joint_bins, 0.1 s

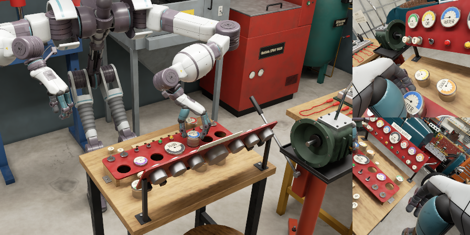R joints 115 83 -76 125 81 -65 25, 615 -354 1071, 0 0 -100, 94 34 0, 35, tips 21 30 153, 33 86 155, 9 86 154. L joints 117 38 -99 110 49 -99 139, 764 139 918, 22 -10 -97, -48 -88 -2, 50, tips 22 -23 153, 34 -93 155, 9 -93 154. Torso joints 420. Base. Camera 1916 -585 1806, -75 42 -51, 47 88 3

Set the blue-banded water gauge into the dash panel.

128 128 128 128 128 128 128 75 128 128 128 128 128 128 128 128 128 127 128 128 127 127 128 128 74 128 128 128 128 128 128 128 128 128 128 128 128 128
